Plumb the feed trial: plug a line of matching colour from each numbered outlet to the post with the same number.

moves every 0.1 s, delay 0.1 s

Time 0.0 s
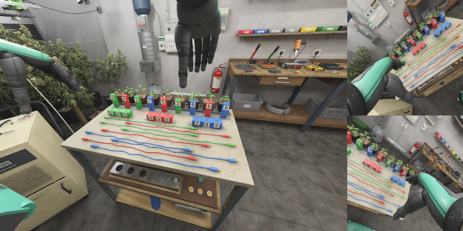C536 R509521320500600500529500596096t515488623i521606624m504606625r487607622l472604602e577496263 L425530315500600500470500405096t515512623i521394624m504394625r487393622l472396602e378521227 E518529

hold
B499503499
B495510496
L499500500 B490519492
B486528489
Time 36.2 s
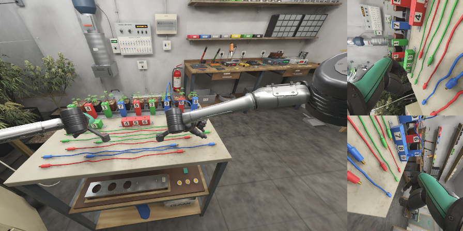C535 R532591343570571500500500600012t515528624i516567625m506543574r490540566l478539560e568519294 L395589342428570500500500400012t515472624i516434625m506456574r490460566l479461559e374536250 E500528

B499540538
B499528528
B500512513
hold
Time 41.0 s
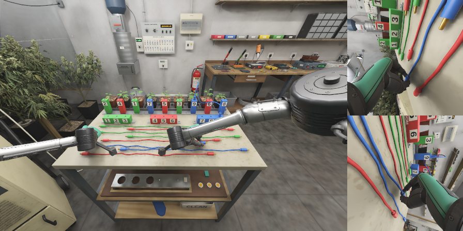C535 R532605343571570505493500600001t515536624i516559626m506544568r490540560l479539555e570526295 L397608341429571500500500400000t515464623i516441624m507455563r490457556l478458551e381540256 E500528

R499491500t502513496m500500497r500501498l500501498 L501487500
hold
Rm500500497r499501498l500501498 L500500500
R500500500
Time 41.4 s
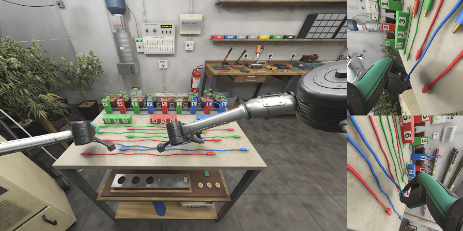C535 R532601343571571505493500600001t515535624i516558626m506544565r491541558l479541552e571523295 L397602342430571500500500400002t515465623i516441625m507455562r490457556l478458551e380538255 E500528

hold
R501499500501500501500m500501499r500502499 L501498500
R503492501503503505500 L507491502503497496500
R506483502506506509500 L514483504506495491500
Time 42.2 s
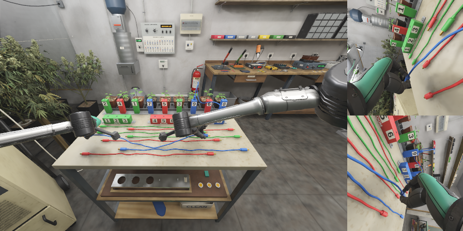C535 R534594344561579506502491600002t515535624i516558626m506545562r490543556l478541551e579520292 L404595343440580501508508401002t515465623i516441625m507455562r490457556l478458551e380537255 E500528

R512480514512514519500 L527474525511489481500e509491516
R511486514512514519500 L527476532512489480500e513493521
R511490516512513519500 L526480537512489480500e515495523
R510492517512513519500 L526481539512489480500t501488496i501513495m500500501
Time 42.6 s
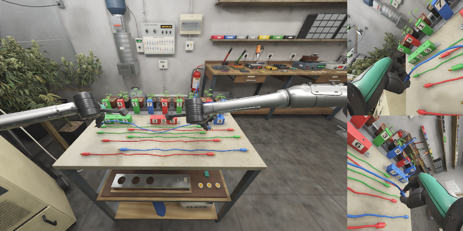C535 R538585350537592511528477593002t515535624i516558626m506545562r490543556l478541551e588519288 L417584354465593508529519406002t515465623i516441625m507455562r490457556l478458551e384534262 E500528

R511491519513513519500t503513495 L526481540512489481500t501485495i502516494
R511492519513514519500 L526482539512489481500t502482494i503518493
R511494519513514519500 L526482539512490480500t503480493i504520491
R511494519513513519500 L526482539512490480500t503477491i504523490
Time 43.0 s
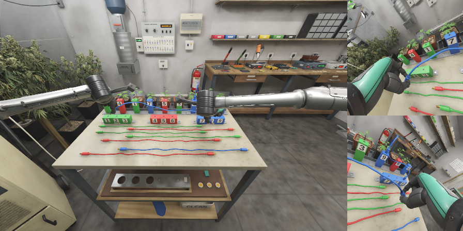C535 R541582357517596521548473583002t515535624i516559626m506545562r490543556l478541551e594522285 L427577368486597519547523415001t515465623i516442625m507455563r490457556l478458551e391533272 E500528

R510494519513513519500 L526482540512489480500t503477490i504524488e525500523
R511495519512513520500 L526483539512489481500t504476490i502525488e525500520
R510496518512514520500 L526484538513489481500e527502521
R509499517513514519500 L524489536513490481500e526505519
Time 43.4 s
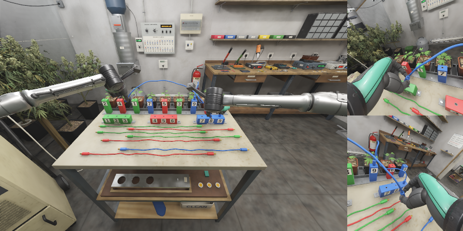C535 R545580367494592539572478565002t516535624i516559626m506545562r490543556l478541551e599526283 L440570387512592536568519429001t514464623i516442624m507455563r490457556l478458551e401534281 E500528

R508503519513513518500 L522497534512490482500
R508506522512512518500 L518505531511491483500
R508513522510511516500 L515513525509492486500
R506518520509510514500 L511517519508493488500
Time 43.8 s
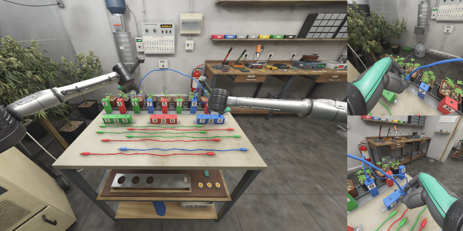C535 R547579374481582554586488549002t516535624i516559626m506545562r490543556l478541551e600531283 L449567400526582551580511441001t514464623i516442624m507455563r490457556l478458551e412536288 E500528

R504518517508508511500t501514496i502486495 L509516515507495490500
R502514513506506509500 L507513512505496492500t505478491i504521491
R501508507504503505500t501512496i502487495 L504507507503498495500t504486495i502513495m500500499
Lt504490497i502510497
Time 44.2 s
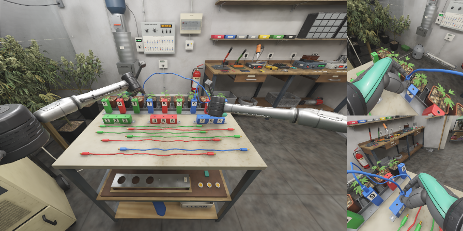C535 R549586383474570567593501536002t516535624i516559626m506545562r490543556l478541551e598537285 L454574409534570562586503450001t514464623i516442624m507455563r490457556l478458551e418542291 E500528

R500499500
Rt501513496
hold
hold
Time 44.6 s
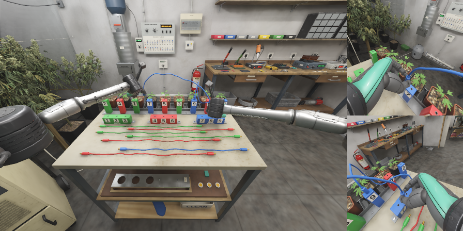C535 R549587384473568568594502535002t516535624i516558626m506545562r490543556l478541551e598538285 L454574410535569563587502450002t516465624i516441625m507455562r490457556l478458551e418543291 E500528

hold
R492502502 L508501500
R484504504 L516504501
R481506505 L519506502
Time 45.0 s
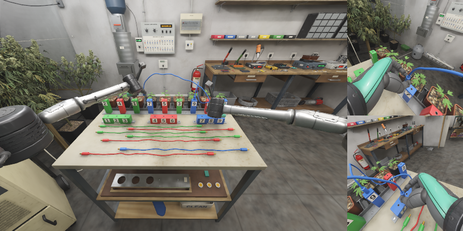C535 R548587384473568568594502535002t516535624i516558626m506545562r490543556l478541551e597538286 L455575410535569563587502450002t516465624i517442625m507455562r490457556l478458551e419543291 E500528

R486507505 L514507503
R492508504 L508507503
R498508503 L503507503
hold
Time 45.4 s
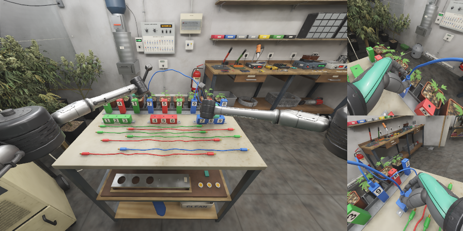C535 R542590386473568568594502535002t516535624i516558626m506545562r490543556l478541551e592539289 L461578411535569563587502450002t516465624i517442625m507455562r490457556l478458551e424544293 E500528

R500502500 L500502500
Le500496500
hold
L499498500
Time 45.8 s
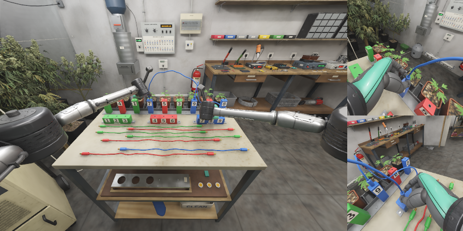C535 R542592387473568568594502535002t516535624i516558626m506545562r490543556l478541551e591540289 L461579411535569563587502450002t516465624i517442625m507455562r490457556l478458551e425544293 E500528

Lt501489497
hold
hold
hold
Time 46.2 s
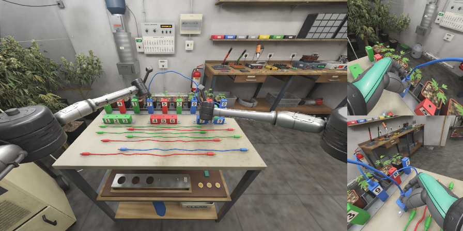C535 R542592387473568568594502535002t516535624i516558626m506545562r490543556l478541551e591540289 L461579411535569563587502450002t516465624i517441625m507455562r490457556l478458551e425544293 E500528

R501500501 L500501500
R501502502 L499503501
R501503502 L499504501
R500503501 L500504501
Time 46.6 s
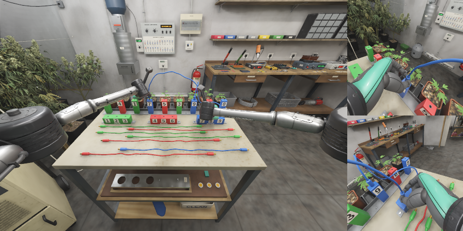C535 R543593388473568568594502535002t516535624i516558626m506545562r490543556l478541551e591541289 L460580412535569563587502450002t516465624i516441625m507455562r490457556l478458551e425544293 E500528

R500504500 L501504500
R499506499 L501505500
L500505500
R500503500t500514495i502486495 L500504500t501486496i502514495m500500501
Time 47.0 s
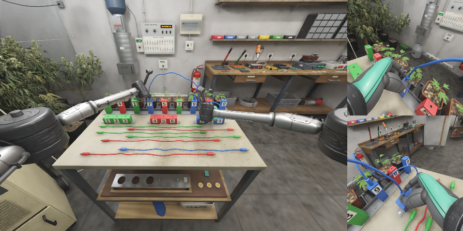C535 R543594388473568568594502535002t516535624i516558626m506545562r490543556l478541551e591541290 L460581412535569564587502450002t516465624i517441625m507455562r490457556l478458551e425545294 E500528

Rt501517494i503484494 Lt501484494i502516493
Rt501520492i504481492 Lt501481493i502519492
Rt501522491i504478491 Lt501478491i503521490
Rt501525490i503475489 Lt502476490i505523490
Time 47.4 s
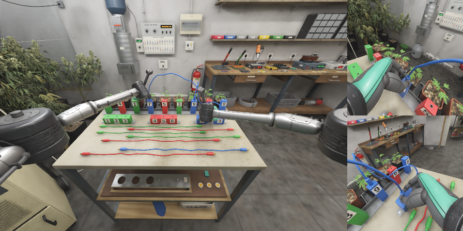C535 R543594388473568568594502535001t516536624i518558626m506545562r490543556l478541551e591542290 L460581412535569564587502450001t516465624i516442624m507455563r490457556l478458551e425545294 E500528

Rt502527488i502473487 Lt502475489i504525488
hold
hold
hold
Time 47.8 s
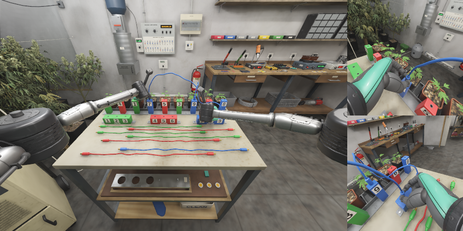C535 R543594388473568568594502535000t516536624i517559626m506545562r490543556l478541551e591542290 L461581412535569564587502450001t515464624i516442625m507455563r490457556l478458551e425545294 E500528

R500504501t504530486i505469484 L501504501t504471486i506528485
R499506501t505534482i506465480 L501505501t505467483i507532482
R499509501t505535481i507464479 L502508501t505466483i507533481
R499511501 L501511501
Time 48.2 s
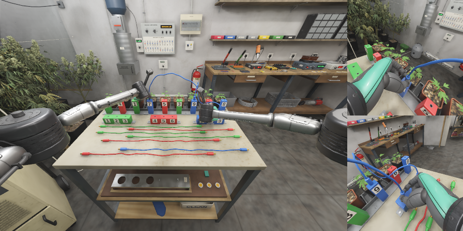C535 R542595388473568568594502535000t516537623i516558626m506545562r490543556l478541551e591542290 L461582412535569564587502450000t515464623i516442624m507455563r490457556l478458551e426545294 E500528

R498512501 L501511501
R498513501 L501512501
L502512502
Rt502534482i508463479
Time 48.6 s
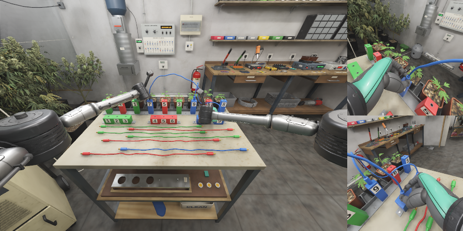C535 R543596389474567569594501535000t518538623i516559626m506545562r490543556l478541551e590543291 L461583413535568564587502450000t516464624i517442624m507455563r490457556l478458551e426546295 E500528

hold
hold
hold
hold
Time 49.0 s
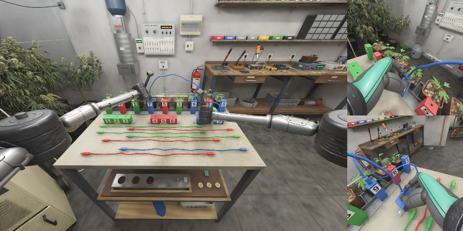C535 R543596389474567569594501535000t518538623i516559626m506545562r490543556l478541551e590543291 L461583413535568565587502450000t516464624i517442624m507455563r490457556l478458551e426547295 E500528

R496509501 L500509503
R494508500 L499508504
R494509501t501533482 L499509504
R494511501 L499511503
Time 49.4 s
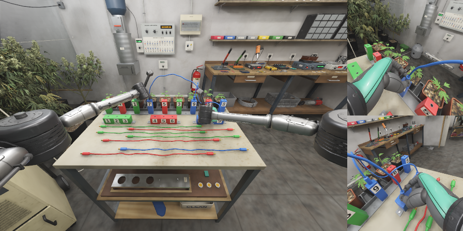C535 R542596388474567569594501535000t518538623i516559626m506545562r490543556l478541551e590543291 L461583413535568564587502450000t516464624i517442624m507455563r490457556l478458551e426546294 E500528

R494513500 L498513502
R493514499
R495513501 L500513503
R497511504 L503513504t502466482
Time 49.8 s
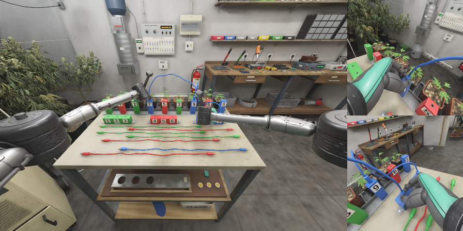C535 R542597388474567569594501535000t516538623i516560626m506545562r490543556l478541551e589543291 L460583413535568564587502450000t517464624i517442624m507455563r490457556l478458551e426547295 E500528

R497510502 L503511503
R496510501498500501500 L501509502
R496510501
Rt502532483i508462478
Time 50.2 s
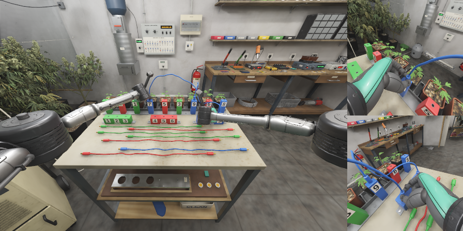C535 R542597389474567569594501534000t516538623i516560626m506545562r490543556l478541551e589543291 L460584413535568564587502450000t517464624i516442624m507455563r490457556l478458551e427547295 E500528

hold
hold
hold
R498504500 L500504501
R500499500 L500499500
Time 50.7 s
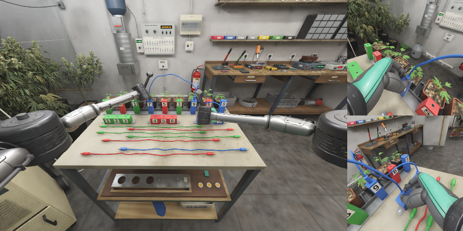C535 R542597389474567569594501534000t516538623i516559626m506545562r490543556l478541551e589543291 L460584413535568564587502450000t517464624i516442624m507455563r490457556l478458551e426547295 E500528

R500498500 L500498500
R500497499 L500497500
hold
Rt503530486i507465481 Lt501472487i505527486m500500499
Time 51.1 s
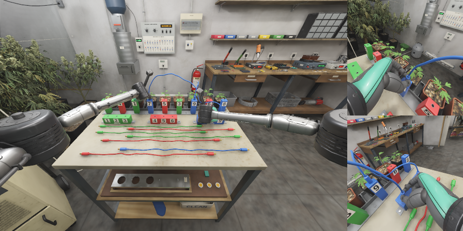C535 R542596387474568568594502535000t514538623i516559626m506545562r490543556l478541551e590542289 L460583412535569563587502450000t516464624i516442624m507455563r490457556l478458551e425546293 E500528

Rt504533483i508462478
Lt502469485i506530484
Rt504526488i506470485 Lt502475489i505525488
R500499499t501509497i502489496 Lt500491497i501509497
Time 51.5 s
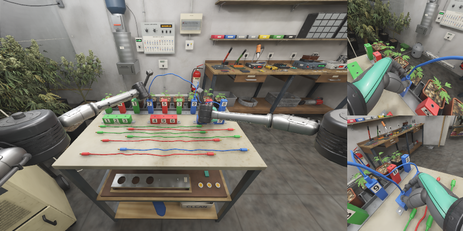C535 R542596387473568568594502535000t514537623i516559626m506545562r490543556l478541551e590542289 L461583412535569563587501450001t515464624i516442624m507455562r490457556l478458551e426546293 E500528

Rt500499500i500501500 L499499499t500501500i500499500
Rt500499500i500501500 Lt500501500i500499500
Rt500499500i500501500 Lt500501500i500498500
Rt501498500i500501500 L500501500t500501500i500498500
R501499499t501494500i500505499m500500502r500499501l500499501 L499500499t501505500i500495500m500500502r500501501l500501501
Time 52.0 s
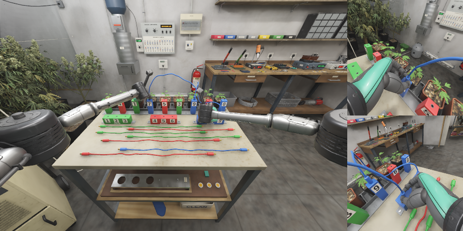C535 R542596388473568568594502535003t513535624i516562626m506545562r490543556l478541551e590542290 L460583412535569563587502450004t515467624i516440625m507455562r490457556l478458551e426546293 E500528

R503494494t501493500i499506499r500499502l501498503 L496495493t501506500m500500504r500501502
R505488487i499503500m500499507r500498506l501498505 L492487486t500504500m500501508r500502506l501502505
R506481479t501498501m500497506r500499504l500499504 L489481478500500501500m500502508r500501504l501501504e471489491
R506477475499499499500i500499500m500499507r500497504 L487478472499500502500i499500500m500502505r500501506l501501506e467487487
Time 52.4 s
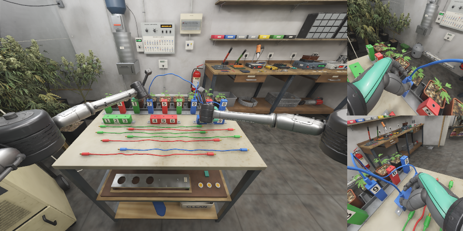C535 R543594385473568568594502535013t514528624i515567625m506545565r490541559l479539554e593541288 L459581409535569563587502450012t515472624i516435625m507456566r490458558l478460552e422545292 E500528

R504477476497497495500m500500505r500498503l500500502 L484480463496503505500m499501503r500501505e463487483
R501479479494494491500m500501504r500499503 L483483456494505509500i499500500m499500502l501501504e461487479
R498480477491491488500l501500502 L481486451492507512500l500500502e462486476
R496481474489490485500r500501502 L480489449491507514500r500500501l500500501e464488474
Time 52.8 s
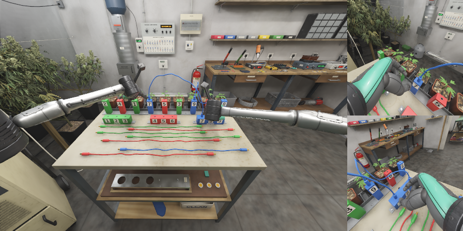C535 R545585376475572564592498538012t515528625i515566625m506543573r490539563l478539557e599536284 L453572396532573560585506447011t515472624i515435625m506458572r490460565l479461559e407540285 E500528

R496483472488489483500l500500502 L478491450491508514500m500499501e466489472
R495491471487488482500e502483496 L477497451491508515500e470491472
R495495477487487482500r500500501l500500501 L478501460489510517500m500499501
R496499483487487481500 L479505469487511520500m500499501
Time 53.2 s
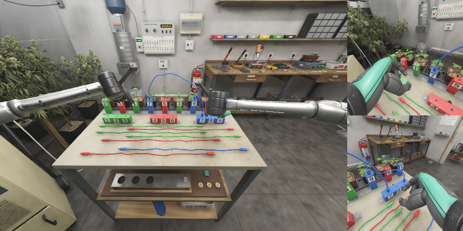C535 R544579364485586549583485553012t515528625i515566625m506543574r490540565l478539559e601529282 L444569375522585548577515438012t515472624i515434625m506457573r490460566l478461560e393536274 E500528

R496503486486487481500 L479511476486512522500
R496504487486487481500 L479514479486512522500
R496506486486487481500 L478516479487511522500
R495506485487487481500 L477516479487511521500
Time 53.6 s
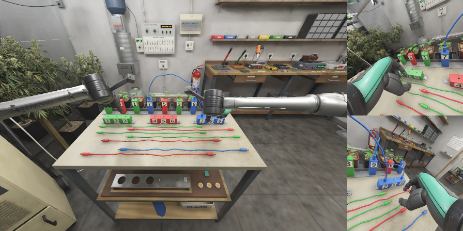C535 R543580357502595530566476571012t515528625i515566625m506543574r490540566l478539559e599525283 L435573363502595530560523423012t515472624i515434625m506456574r490460566l478461560e388534268 E500528

R496507484487487482500 L477516479487511521500
R495508484487487482500 L477516479487512521500
R496509484487487481500 L477517478487512522500e492498488
R495510485487487481500 L478518478487512522500
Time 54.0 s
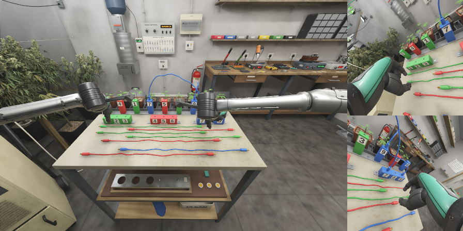C535 R542583350523596515545476586012t515528625i515566625m506543574r490540566l478539559e595522285 L425580354477596514539522411012t515472624i515434625m506456574r490460566l478461560e385534264 E500528

R496509485487487481500 L479518478487511522500
R496510486487487482500 L479519478487511521500
R496511485487488482500 L479520478489510518500
R495514484488489483500 L480521477490509516500
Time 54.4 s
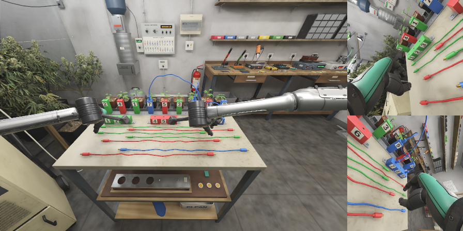C535 R542587344547588505522483596012t515528625i515566625m506543574r490540566l478539559e589520288 L415587345450586503518514403012t515472624i515434625m506456574r490460566l478461560e382535259 E500528

R495519482490490485500 L482522476492507513500
R496523480491491488500 L484521477494506511500
R497523482492493490500 L487519480495505509500
R498519486494494491500 L490515484496504507500
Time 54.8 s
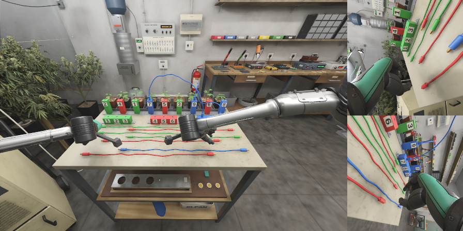C535 R541593337563578501507493600012t515528625i515566625m506543574r490540566l478539559e583520291 L407594336435576500506505400012t515472624i515434625m506456574r490460566l478461560e379538253 E500528

R499511492 L494509491497502504500
R500504497499498498500
hold
R500500500 L500500500
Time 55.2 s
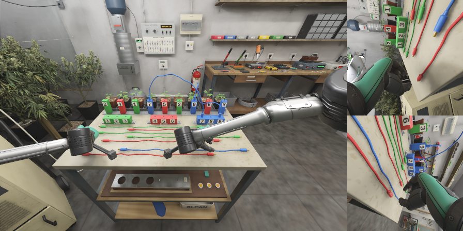C535 R540599332571571501499500600012t515528625i515566625m506543574r490540566l478539559e580522292 L403599331429570499501500400012t515472624i515434625m506456574r490460566l478461560e378539250 E500528

R499501499t500502500i500497500 L500502499
R499510496t500507498i501494498 L499511499
R498520493t500501500i500498500 L498521498
R499524494 L498524499e502503505
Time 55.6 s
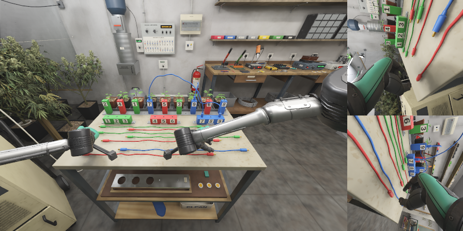C535 R540600332571571501499500600010t515529625i515565625m506543574r490540566l478539559e579523293 L403600331429571499502500400012t515472624i515434625m506456574r490460566l478461560e378540251 E500528

R499520497 L499521499e502503505
R500516499 L500515500e502502505
R500512499 L501512499
hold
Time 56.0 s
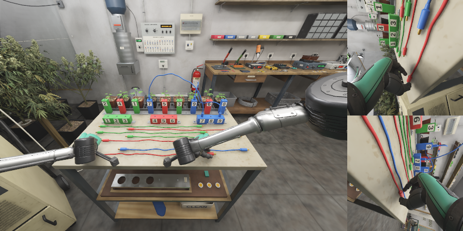C535 R540609330571571501499500600009t515530624i515564626m506543574r490540566l478539559e577527294 L403609330429570499502500400012t515472624i515434625m506456574r490460566l478461560e379541252 E500528

L500502499
R501502500 Lt501499500i500501500
Lt501493499i501507499m500500498r500500499l501500499
Rt501502500i500497500 Lt502487497i502513497m500500497r500500497l501500497
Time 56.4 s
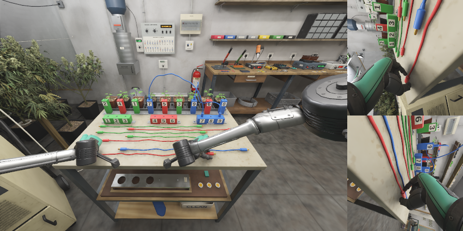C535 R539610330571571501499499600009t514530624i515564625m506543574r490540566l478539559e576528295 L403611330429570499501500400012t514472624i515434625m506456574r490460566l478461560e379541253 E500528

R500501501t501505500i501495500 Lt503479493i504521493m500500497
R499501502i501494500 Lt503477491i504523490m500500497r500500497l501500497
Rt501505500i501493500 Lm500500497r500500497l501500498
Rt501505500i501493500 Lm500500497l500500498
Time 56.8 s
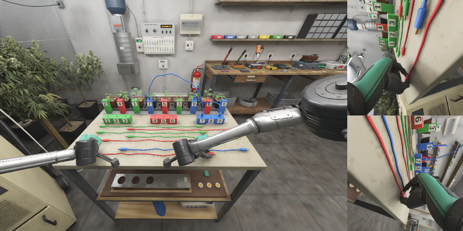C535 R539610331571571501499499600004t515534625i515561626m506543574r490540566l478539559e576528295 L402610330429570499502501400000t515463622i519441624m506456570r490460562l479461556e379541253 E500528

Rt501501500i501494499 Li500522490m500500497r500500497l500500498
Rt501510496i502486495m500500499r500501499l500500499 Lt505480492m500500497l500500498
Rt502521492i504477490m500500497r500500497l501500497 Lt506479492m500500497r500499497l500499498
R500501499t504528487i506470485 Lt506482493i503519493m500500497l500499498
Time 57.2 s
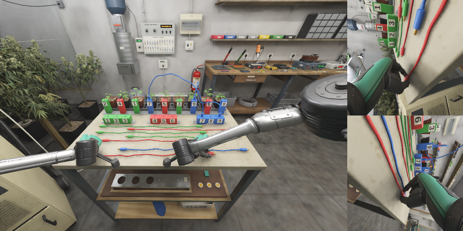C535 R539610331571571501499499600001t515535624i515559626m506544573r490540565l478539559e576528295 L403610330429570499501501400000t513464623i516441624m506456566r490460559l479461554e379541253 E500528

R500498499t503527488m500500497r500500497l501501497 Lt506479492i504520492r500499498
R500495499m500500497r500500497l501501498 L500500500t505477491i504521491m500499498r500499498l500499499
R499490500t503524490i505474488m500500497r500500497l500500498 L500496500t504475490i504523490l500499499
R498486500t502516494i503482493m500500497r500500497l500500498 L502491499i501524489r499499499
